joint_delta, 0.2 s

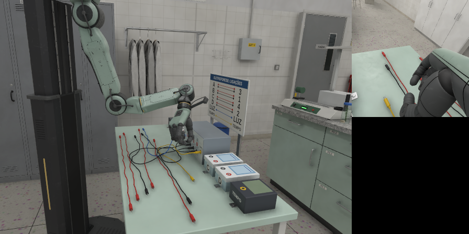R joints -14 10 96 -46 -113 118, 547 -51 150, 29 -18 -94, -41 -91 5, 9, tips 22 36 129, 23 77 131, 8 52 89, -13 48 79. Torso joints 771. Base. Camera 680 -1023 528, -18 95 -25, 98 20 3

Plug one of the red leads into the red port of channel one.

R575535448498514523499t500500500i500499500m500500500r500500500 B500500500
